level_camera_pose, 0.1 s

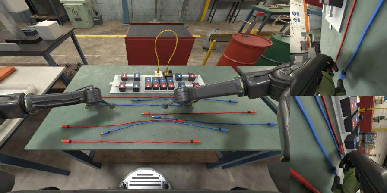R 275 513 391, 65 75 -9, 1 11 99, 13, tips 17 27 107, 17 67 108, 6 43 74, -10 40 66, -21 39 60. L -338 511 391, -65 76 -8, 1 -10 -100, 13, tips 17 -27 106, 17 -67 108, 6 -43 74, -10 -41 66, -21 -39 60. Base. Head 0 49. Camera 527, 0 75 66, 100 0 0
R569628348565575491501511599013t500500500i500500500m500500500r500500500l500500500 L415628348435576492501490400013t500500500i500500500m500500500r500500500l500500500 B500500500 E500500

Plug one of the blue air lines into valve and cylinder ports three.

R569631348565575491501511599013i501500500r500500499 L416631348435576492501490400013t500501500l500500499
